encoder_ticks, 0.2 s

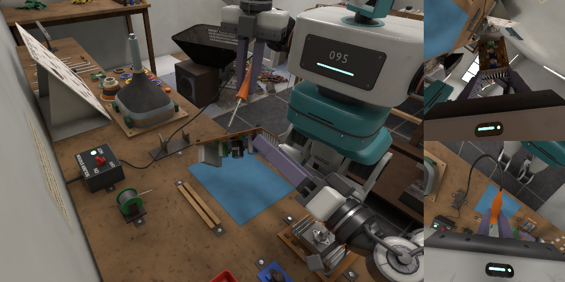R joints 131 30 -95 101 -56 96 -127, 386 -97 236, 6 2 -100, -32 95 0, 19. L joints 91 46 -109 83 17 67 25, 476 47 189, -18 -98 9, 73 -7 68, 69. Torso joints 196. Base. Camera 822 253 517, -53 -57 -63, -73 68 0
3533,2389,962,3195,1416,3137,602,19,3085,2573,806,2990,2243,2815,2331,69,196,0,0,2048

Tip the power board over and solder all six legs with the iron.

3519,2441,914,3187,1392,3138,584,0,3084,2573,808,2990,2246,2816,2329,59,195,0,0,2048
